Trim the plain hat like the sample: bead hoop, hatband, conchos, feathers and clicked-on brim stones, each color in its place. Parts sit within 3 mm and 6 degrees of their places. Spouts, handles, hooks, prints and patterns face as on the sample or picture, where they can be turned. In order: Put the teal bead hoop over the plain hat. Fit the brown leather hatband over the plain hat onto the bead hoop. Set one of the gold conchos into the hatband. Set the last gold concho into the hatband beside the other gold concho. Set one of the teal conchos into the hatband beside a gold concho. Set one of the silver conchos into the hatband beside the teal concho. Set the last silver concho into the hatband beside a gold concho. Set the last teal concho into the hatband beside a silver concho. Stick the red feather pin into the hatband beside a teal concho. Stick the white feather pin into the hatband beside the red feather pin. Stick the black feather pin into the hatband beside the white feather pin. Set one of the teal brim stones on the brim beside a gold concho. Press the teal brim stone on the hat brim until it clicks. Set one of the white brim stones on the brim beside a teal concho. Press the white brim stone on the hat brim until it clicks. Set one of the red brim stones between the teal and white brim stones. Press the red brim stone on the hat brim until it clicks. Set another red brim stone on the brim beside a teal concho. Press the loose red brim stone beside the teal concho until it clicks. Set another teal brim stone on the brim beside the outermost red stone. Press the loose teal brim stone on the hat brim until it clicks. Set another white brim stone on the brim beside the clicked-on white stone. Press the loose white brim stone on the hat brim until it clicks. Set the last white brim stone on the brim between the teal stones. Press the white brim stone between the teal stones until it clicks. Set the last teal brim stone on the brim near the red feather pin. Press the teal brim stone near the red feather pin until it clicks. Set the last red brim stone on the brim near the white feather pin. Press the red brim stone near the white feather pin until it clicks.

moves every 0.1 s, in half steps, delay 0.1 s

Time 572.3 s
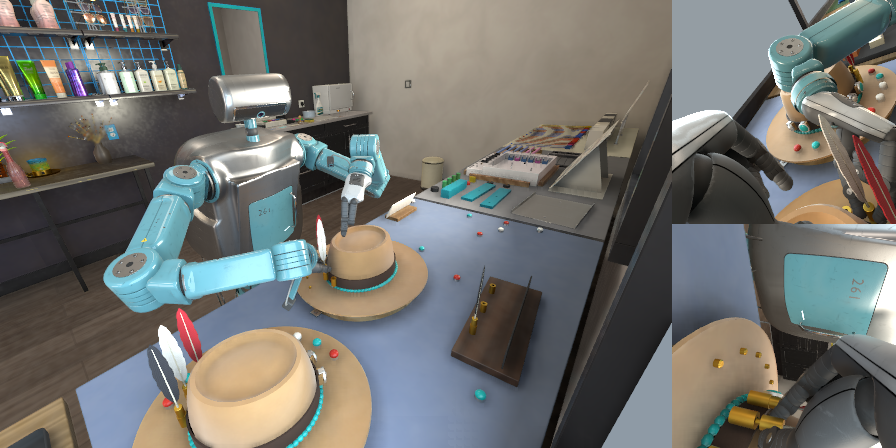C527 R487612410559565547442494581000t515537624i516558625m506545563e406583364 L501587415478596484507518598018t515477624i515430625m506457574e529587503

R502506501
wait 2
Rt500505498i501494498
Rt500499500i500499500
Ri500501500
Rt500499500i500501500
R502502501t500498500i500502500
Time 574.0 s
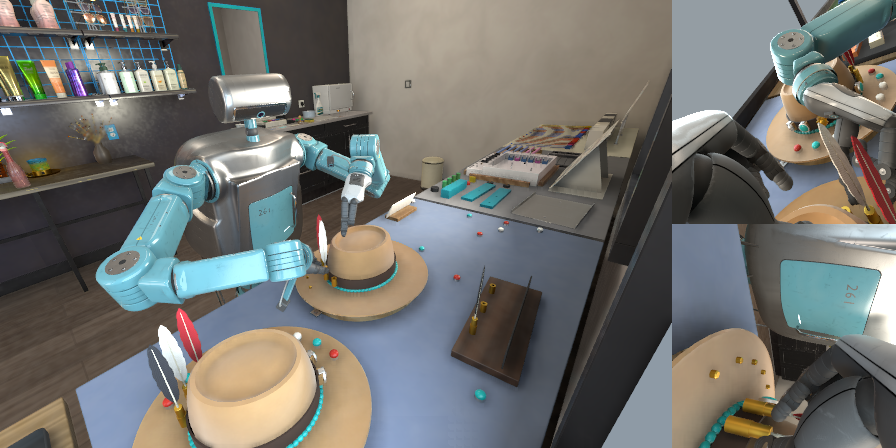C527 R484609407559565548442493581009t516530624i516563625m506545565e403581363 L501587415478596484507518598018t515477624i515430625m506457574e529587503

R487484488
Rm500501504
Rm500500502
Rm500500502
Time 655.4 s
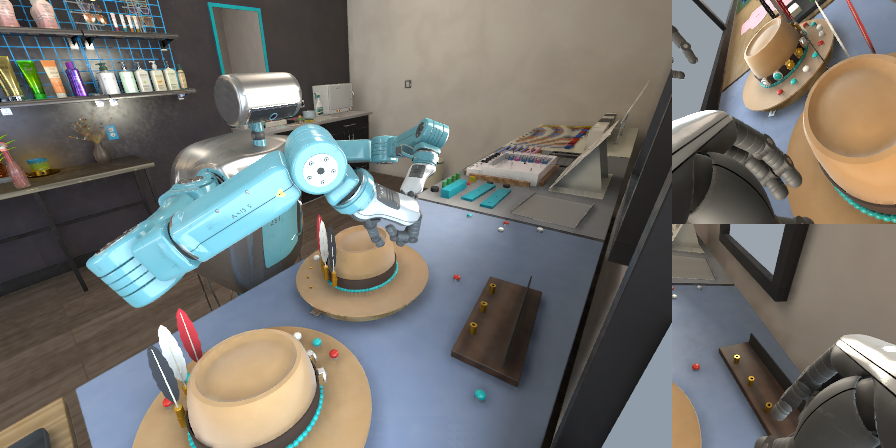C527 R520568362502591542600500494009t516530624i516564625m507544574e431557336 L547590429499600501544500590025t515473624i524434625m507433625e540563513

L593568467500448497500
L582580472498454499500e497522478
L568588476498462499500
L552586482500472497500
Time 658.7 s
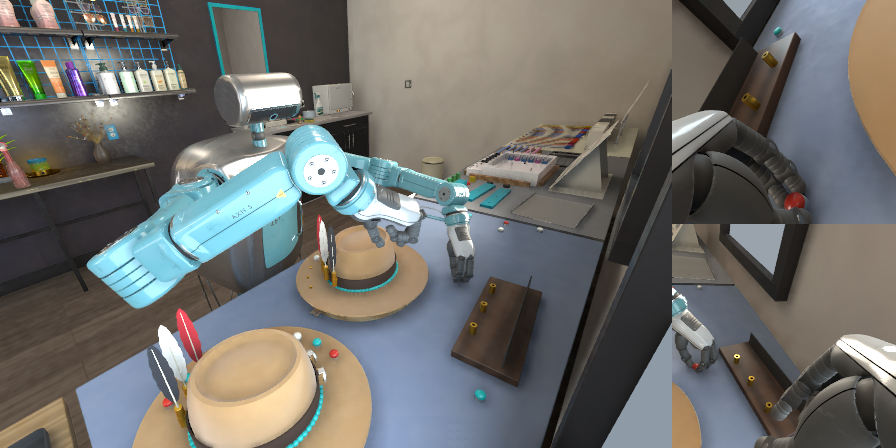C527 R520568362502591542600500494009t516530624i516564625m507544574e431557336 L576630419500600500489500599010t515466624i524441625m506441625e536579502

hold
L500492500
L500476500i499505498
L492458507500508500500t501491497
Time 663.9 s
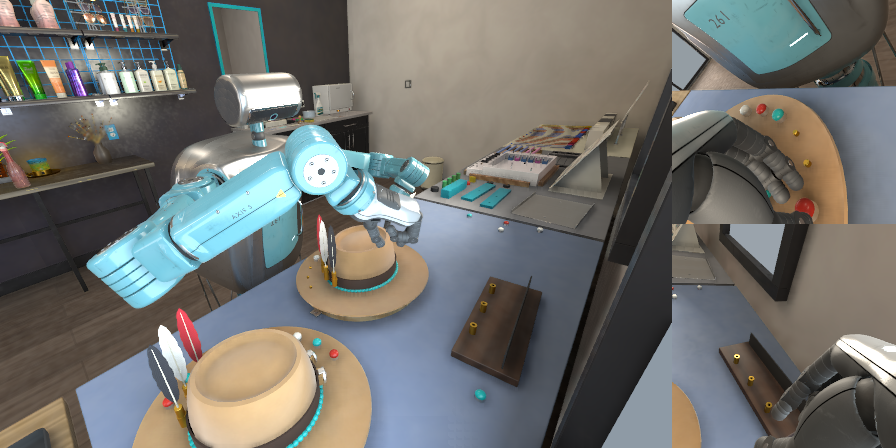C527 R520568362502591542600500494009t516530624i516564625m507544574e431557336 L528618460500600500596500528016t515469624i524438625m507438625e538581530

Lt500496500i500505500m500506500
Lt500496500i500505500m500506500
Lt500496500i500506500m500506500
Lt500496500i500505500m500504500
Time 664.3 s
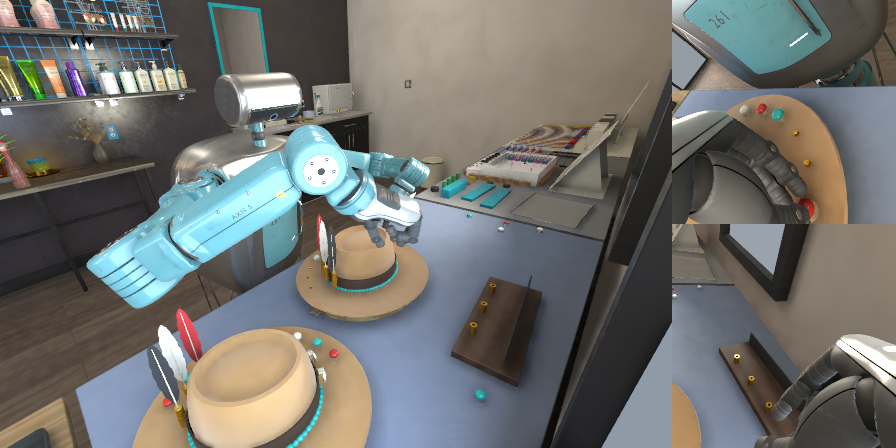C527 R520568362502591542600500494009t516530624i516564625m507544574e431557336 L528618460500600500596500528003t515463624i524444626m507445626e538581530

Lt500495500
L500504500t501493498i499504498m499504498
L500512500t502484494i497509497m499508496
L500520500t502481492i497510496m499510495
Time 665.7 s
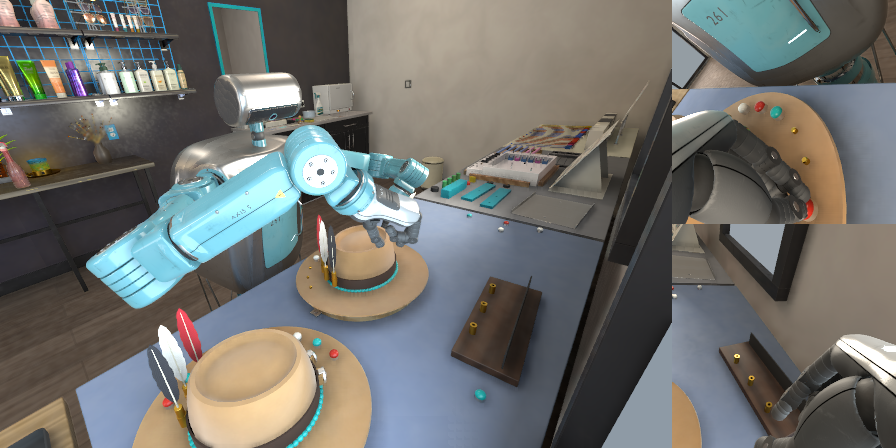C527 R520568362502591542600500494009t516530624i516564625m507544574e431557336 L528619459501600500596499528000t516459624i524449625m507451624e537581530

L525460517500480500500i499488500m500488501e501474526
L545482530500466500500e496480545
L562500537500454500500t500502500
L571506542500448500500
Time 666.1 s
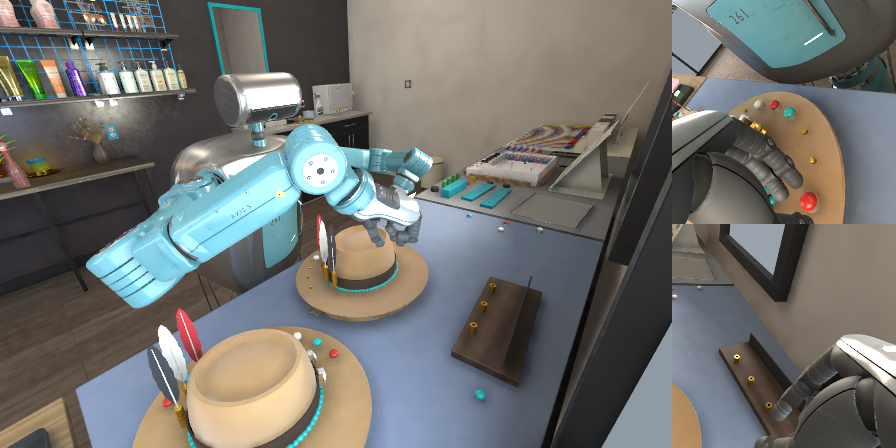C527 R520568362503591542600500494009t516530624i516564625m507544574e431557336 L533612463500600500591500542023t515472625i524434625m507434625e537577536

L574506544500446500500
L574508544500444500500
L576508545500444500500
L576506545500446500500
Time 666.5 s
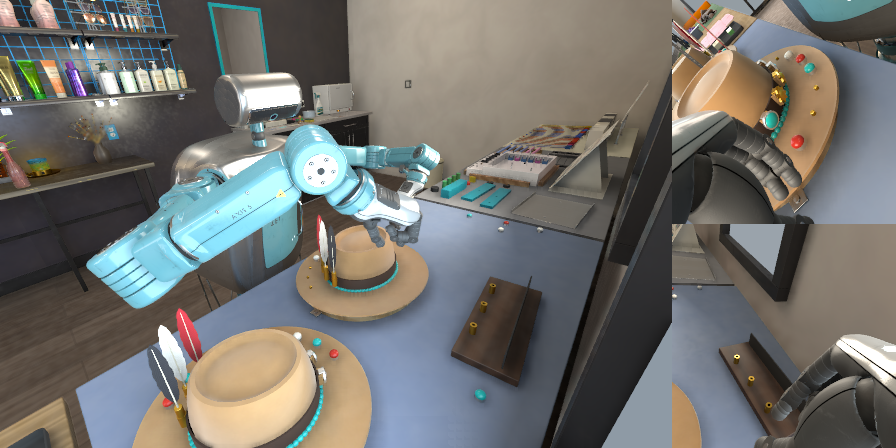C527 R520568362502591542600500494009t516530624i516564625m507544574e431557336 L549614472500600500567500574024t515473625i524433625m507433626e534577548

L574506544500446500500
L574508544500444497500e484490538
L574506544500444497500e485488533
L574506544500444500500e486492525
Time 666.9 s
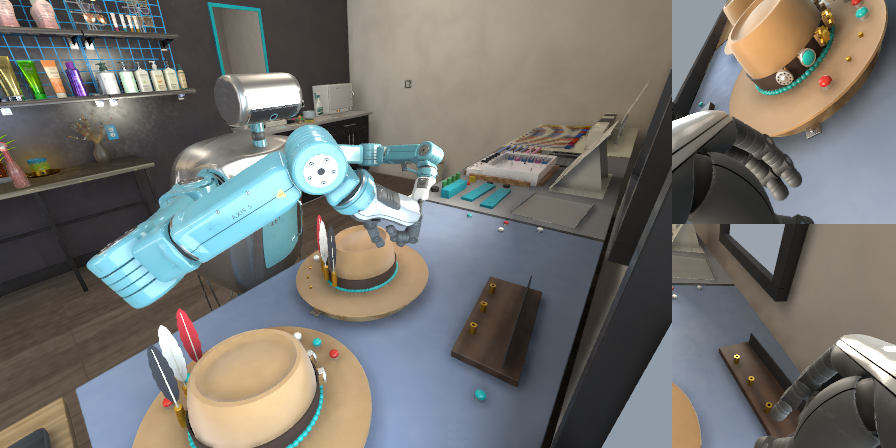C527 R520568362502591542600500494009t516530624i516564625m507544574e431557336 L565615481500600500532500595025t515473625i524433625m507433626e530576556

L573508543500446500500e488494519
L574508544500446500500
L574506544500444500500
L574506544501444498500
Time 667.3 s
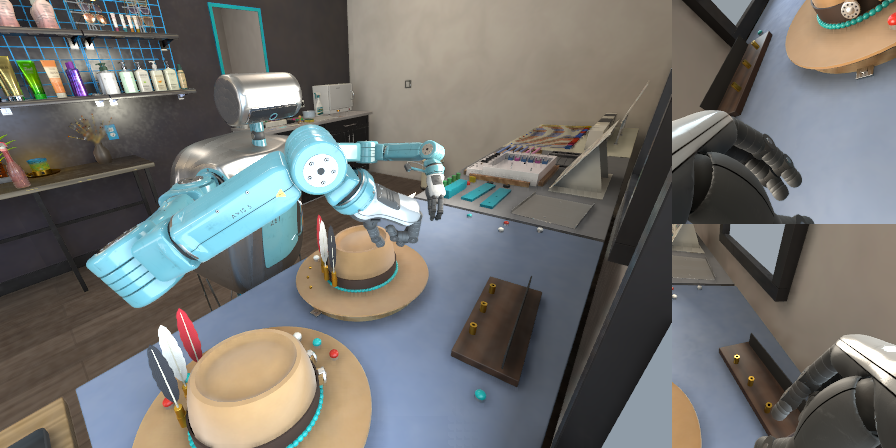C527 R520568362502591542600500494009t516530624i516564625m507544574e431557336 L581616491500600500492500600025t515473625i524433625m507433626e528574561

L574506544501446498500
L574506544500446497500
L574508544500444497500
L574508544500444500500
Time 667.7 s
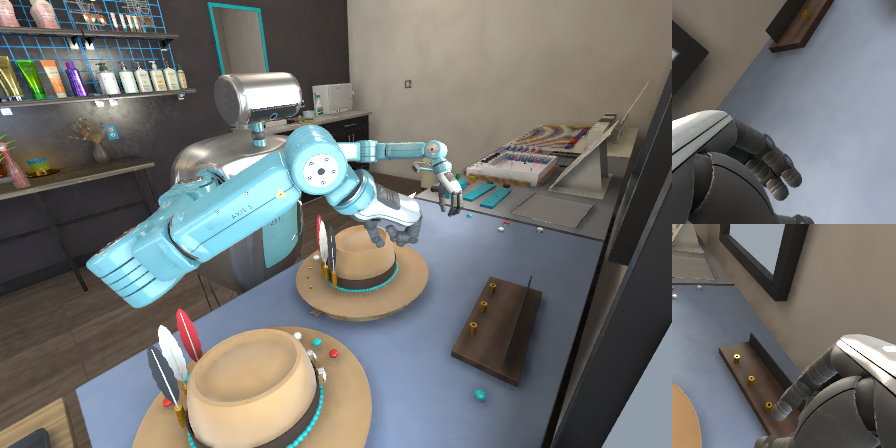C527 R520568362502591542600500494009t516530624i516564625m507544574e431557336 L597618500500600500453500588025t515473625i524433625m507433626e528574561

L573506543500446500500
L573506540501448498500
L565504537501452498500
L553504530501460498500
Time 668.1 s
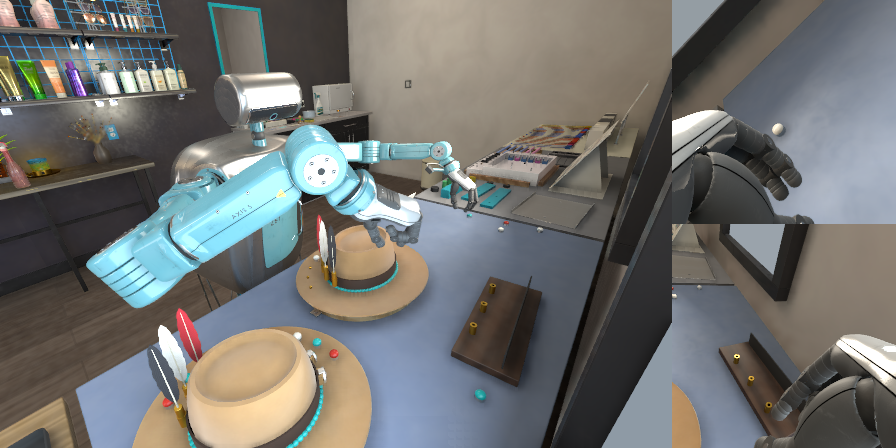C527 R520568362502591542600500494009t516530624i516564625m507544574e431557336 L613619510500600500422500562025t515473625i524433625m507433626e531574557

L540504523501468498500
L528504516501478498500
L517502508501488498500
L508500503
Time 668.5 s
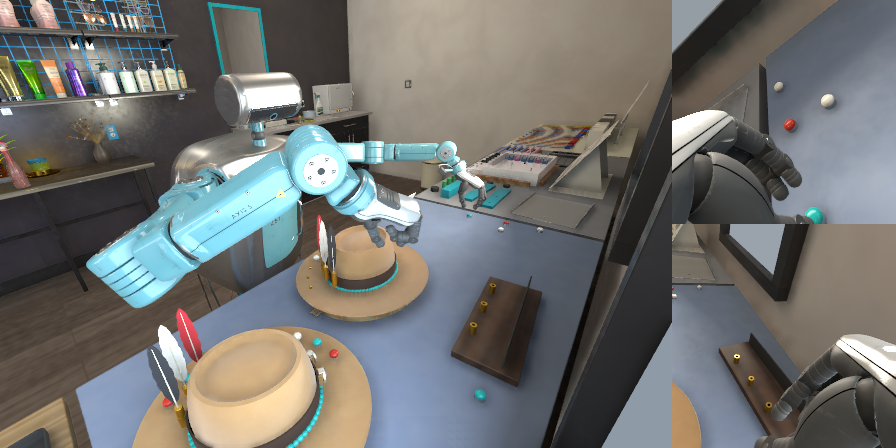C527 R520568362502591542600500494009t516530624i516564625m507544574e431557336 L622620515500600500409500541025t515473625i524433625m507433626e533573551

hold
hold
L498512499
L500526500e500504500
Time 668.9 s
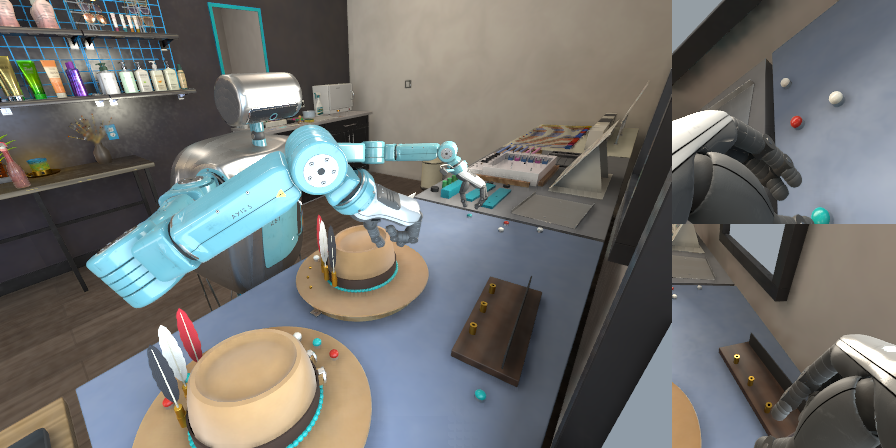C527 R520568362502591542600500494009t516530624i516564625m507544574e431557336 L623620516501600500408500540025t515473625i524433625m507433626e534573551

L500534500499500502500
L499536502
L497532500
L499524502
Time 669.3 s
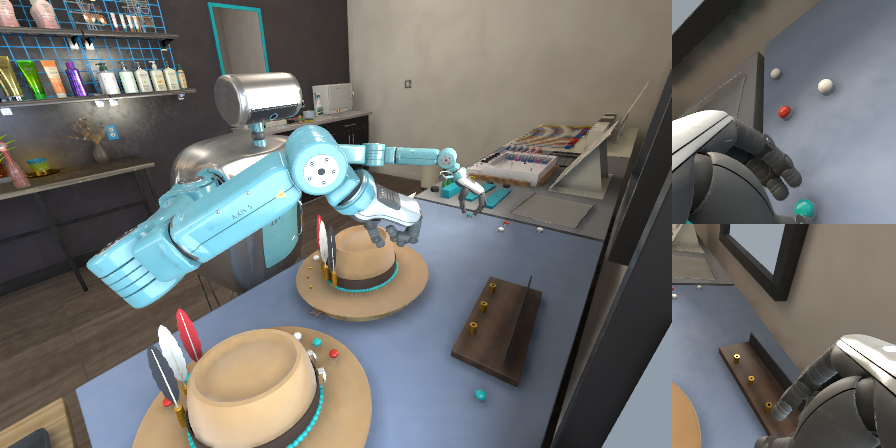C527 R520568362502591542600500494009t516530624i516564625m507544574e431557336 L623627516500600500408500540025t515473625i524433625m507433626e533575550

L500514500
hold
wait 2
Lt500494500i500505500m500506500
hold
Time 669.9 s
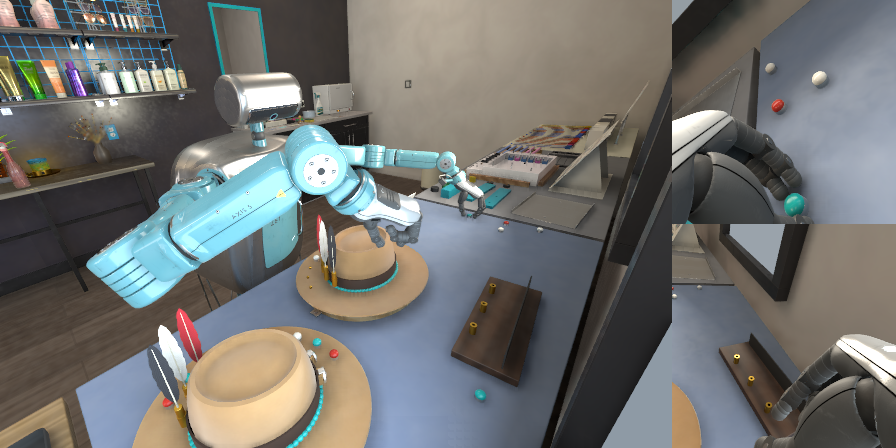C527 R520568362502591542600500494009t516530624i516564625m507544574e431557336 L623630516500600500408500540025t515473625i524433625m507433626e533577550

Lt500494500i500505500m500506500
Lt500495500i500505500m500506500
Lt500500499i500505500m500501500
Lt500500499i500506500m500500499
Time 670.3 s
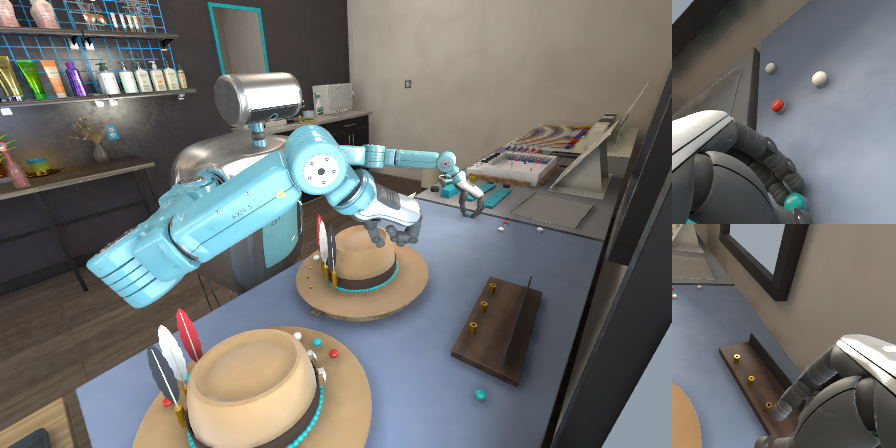C527 R520568362502591542600500494009t516530624i516564625m507544574e431557336 L623630516500600500408500540013t515467625i524439626m507439626e533577550

Li500504500
Lt501492498i499501499m499505498
Lt501487497i499502498m499507498
Lt501489498
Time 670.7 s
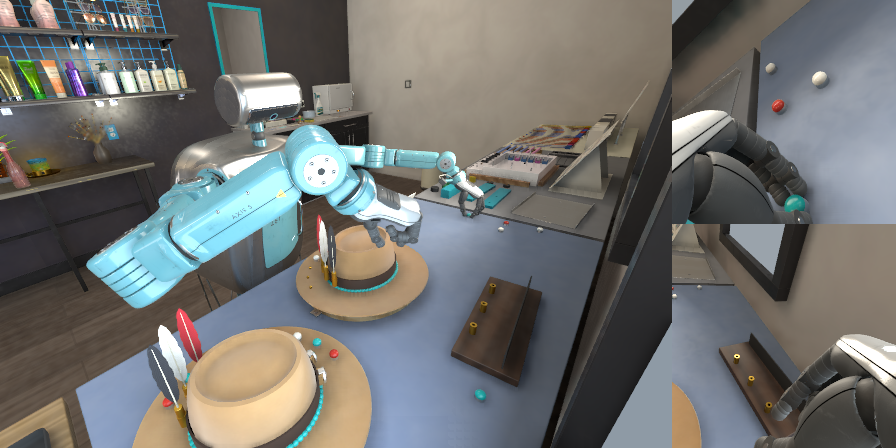C527 R520568362502591542600500494009t516530624i516564625m507544574e431557336 L623630516500600500408500540012t515468624i524443626m507440625e533577550

Lt501490498i499504499
Lm500507497
L500490500t500490497i499505499
L498474499i499505498
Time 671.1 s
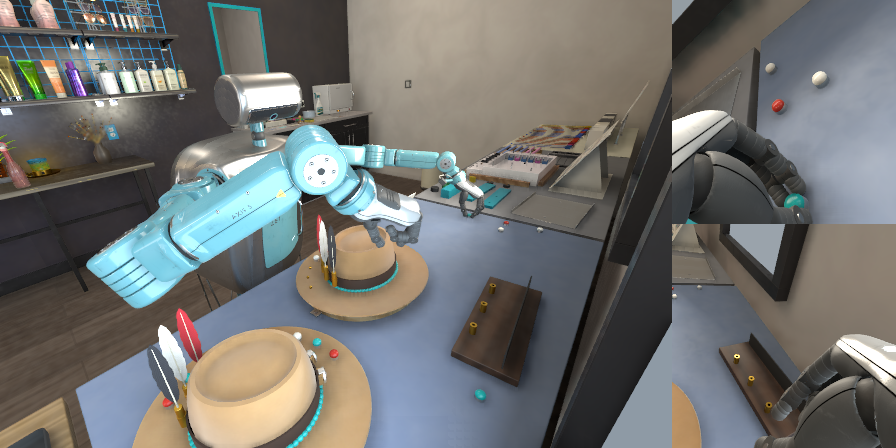C527 R520568362502591542600500494009t516530624i516564625m507544574e431557336 L623630516500600500408500540010t516466625i524442626m506441626e533577550

L488460493500508500500t500489496
L469456484500520500500
L449458474500534500500t500488496
L431464465500546500500m500507497
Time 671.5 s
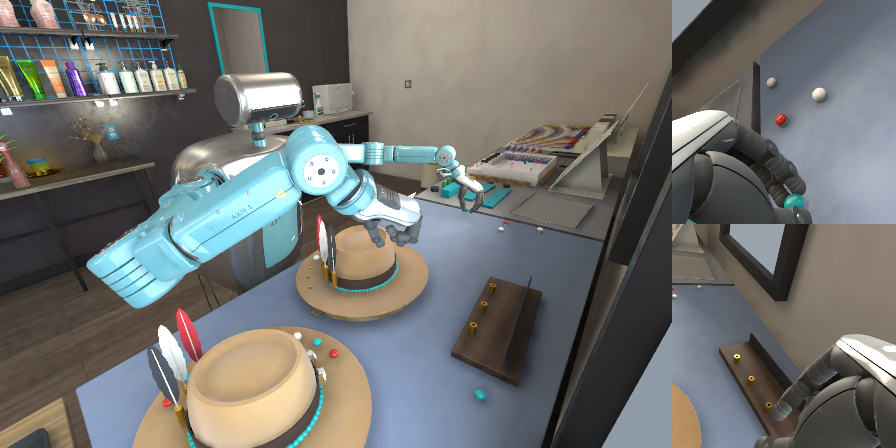C527 R520568362502591542600500494009t516530624i516564625m507544574e431557336 L620623514500600500411500546010t515466624i524442625m506441626e532574553

L419470458499554502500t500486496i499506498m500508497
L414472455499558502500
L411472455499560502500e485488526
L410470454500560500500m499509496
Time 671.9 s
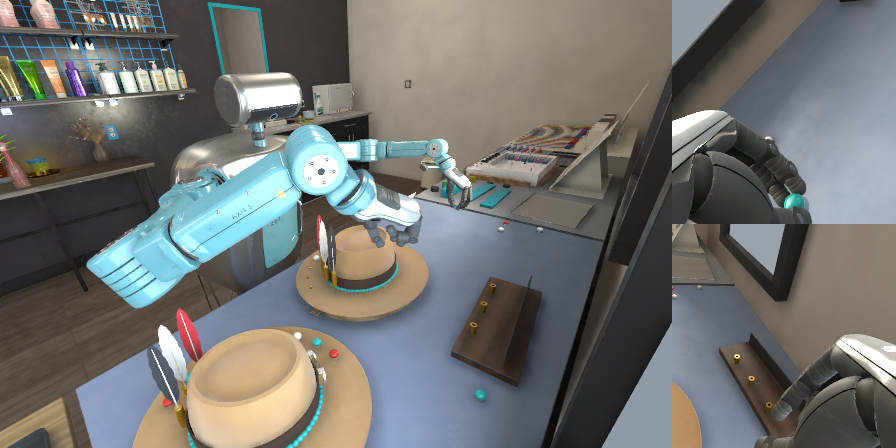C527 R520568362502591542600500494009t516530624i516564625m507544574e431557336 L603616506500600500434500575010t515466624i524442625m507440626e528573562

L410470454502560501500
L412472453500560503500
L412472453499558502500
L412476453499558502500
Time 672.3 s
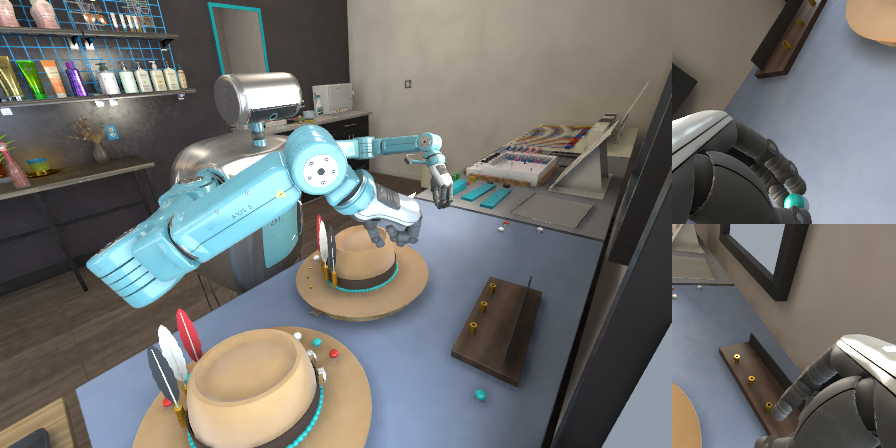C527 R520568362502591542600500494009t516530624i516564625m507544574e431557336 L584609496501600501472500596010t515466624i524442625m506441626e526571565

L411482455500560503500
L411488452500560503500
L411494452499560502500
L412498453499560502500e517502475
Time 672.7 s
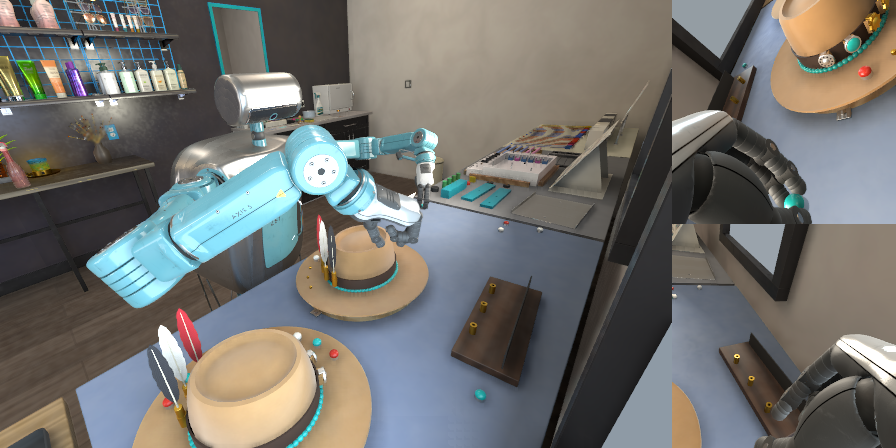C527 R520568362502591542600500494009t516530624i516564625m507544574e431557336 L566605487501600500515500599010t515466624i524442625m506441626e527572563

L414504455500558503500
L414510455502558501500
L411516455500558500500
L411520455499558502500
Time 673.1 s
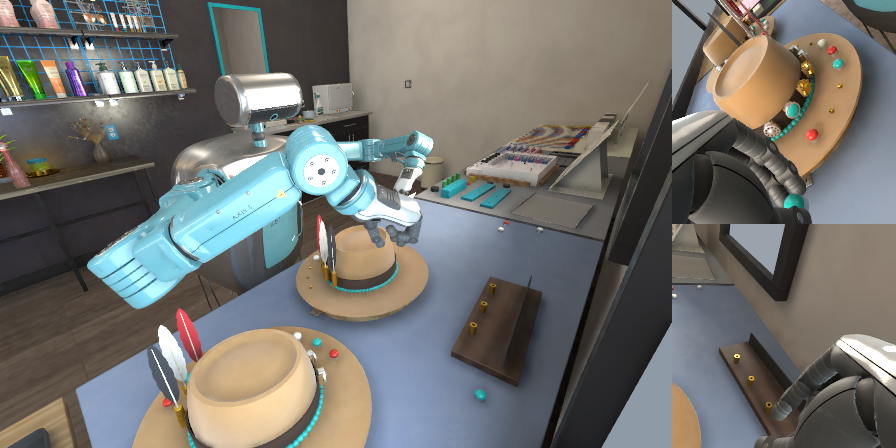C527 R520568362502591542600500494009t516530624i516564625m507544574e431557336 L547606477500600500555499583010t515466624i524442625m506441626e531573556

L414524455500558503500
L416526456502556501500
L425524460500550500500
L437522467500542500500e513510447
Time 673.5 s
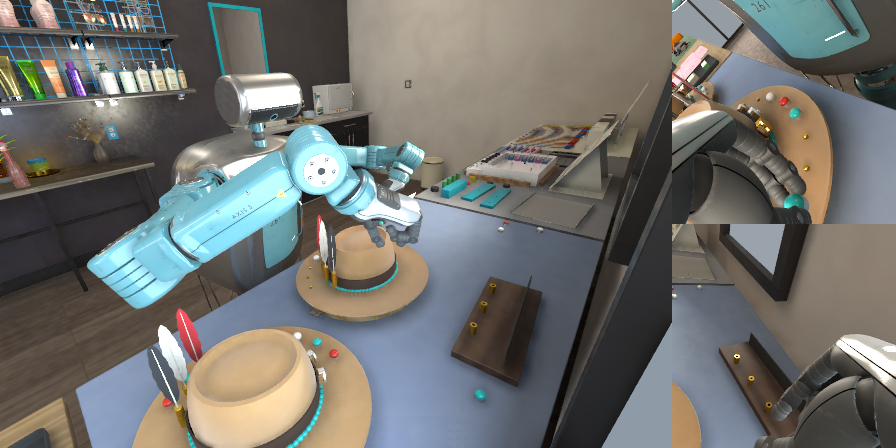C527 R520568362502591542600500494009t516530624i516564625m507544574e431557336 L528611468500600501585500553010t515466624i524442625m506441626e535578544

L451516475500532500500
L468510483499522502500
L482506491499512502500
L492504497
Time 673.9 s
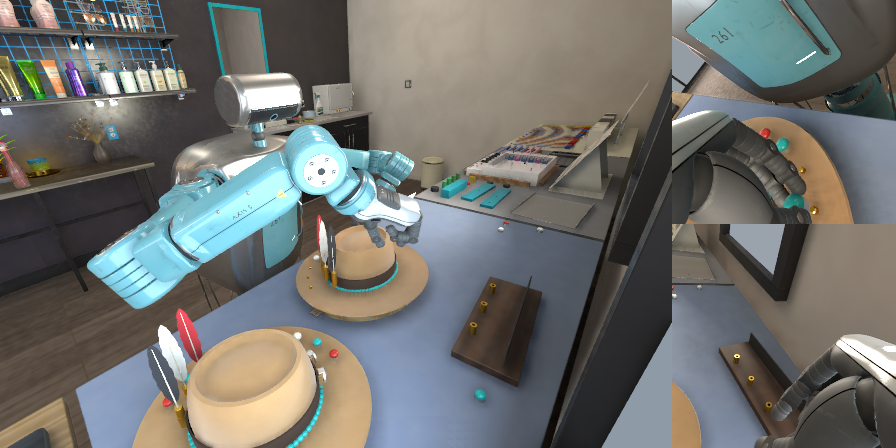C527 R520568362502591542600500494009t516530624i516564625m507544574e431557336 L517614462500600500595500530010t515466624i524442625m506441626e537580535

hold
hold
hold
L502510501
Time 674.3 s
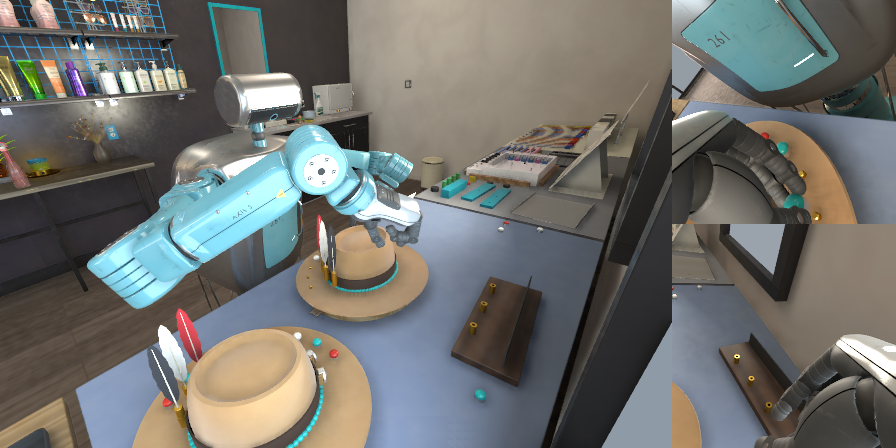C527 R520568362502591542600500494009t516530624i516564625m507544574e431557336 L516615462500600500596500528010t515466624i524442625m506441626e537580534

L502522501
L502526501
L502522501
L502516501
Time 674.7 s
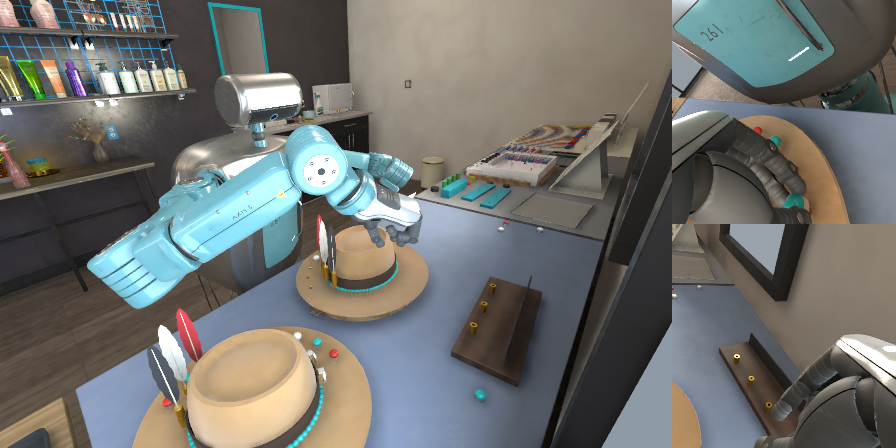C527 R520568362502591542600500494009t516530624i516564625m507544574e431557336 L516619462500600500596500528010t515466624i524442625m506441626e537582534

L500512500
hold
hold
hold
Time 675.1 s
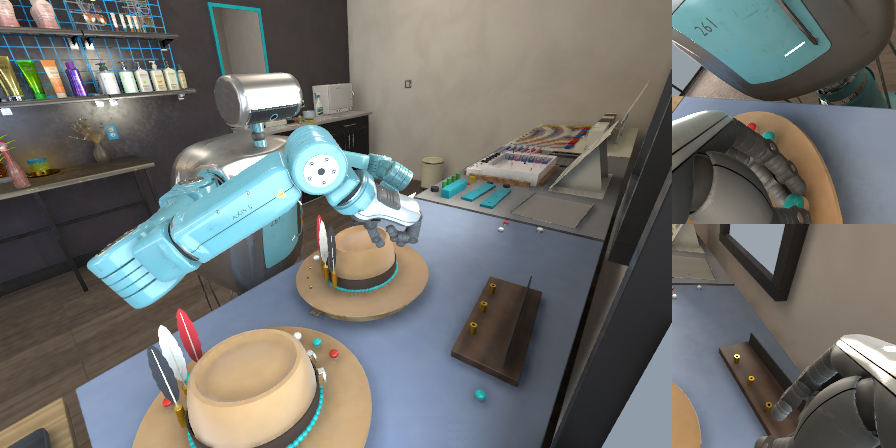C527 R520568362502591542600500494009t516530624i516564625m507544574e431557336 L516621462500600500596500529010t515466624i524442625m506441626e536583535

Lt500493498i499503499m500505498
Lt500499500i500501500m500501500
Lt500501500i500499500m500499500
Lt500501500i500498500m500498500
Lt500501500i500497500m500498500
